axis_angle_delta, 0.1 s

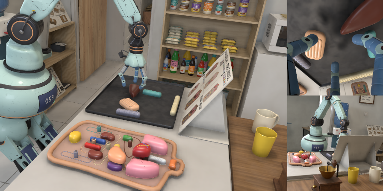R 391 155 87, -1 -1 -100, 83 56 -1, 71, tips 0 -43 146, 38 22 146, -38 22 146. Base. Camera 677 -970 582, -18 88 -43, 97 24 8

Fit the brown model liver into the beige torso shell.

position: -0.8 5.8 -1.0; rotation: 0.12 -0.01 -0.99 6.5; gripper: 7.2; thumb: 0.0 0.0 0.0; index: 0.0 0.0 0.0; middle: 0.0 0.0 0.0
base: 0.0 0.0 0.0
